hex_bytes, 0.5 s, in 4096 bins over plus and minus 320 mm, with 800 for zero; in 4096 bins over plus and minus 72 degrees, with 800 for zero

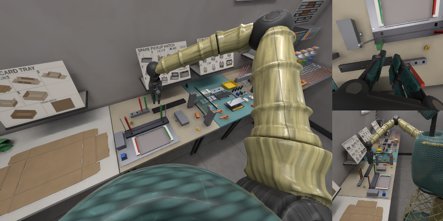R -68 539 584, 0 100 1, -100 0 2, 20. Base. Head -11 48. Camera 761, 0 75 67, 100 0 0

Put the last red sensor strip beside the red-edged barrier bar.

7AC9217F28057F9DE0C03800800800800800
